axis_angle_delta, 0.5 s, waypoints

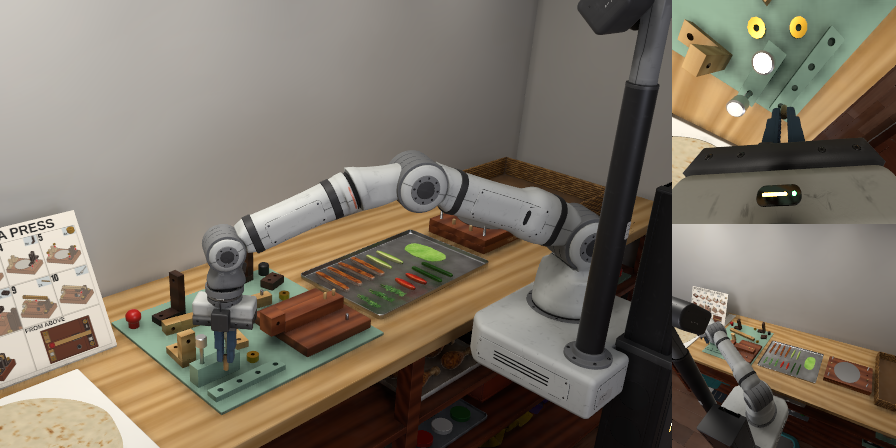R 392 654 91, 1 0 -100, -75 -66 -1, 9. Base. Camera -606 1355 890, 66 -64 -40, -69 -73 4

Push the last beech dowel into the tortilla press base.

position: 2.9 -18.6 2.3; rotation: -0.04 0.02 -1.00 4.7; gripper: 0.0
base: 0.0 0.0 0.0
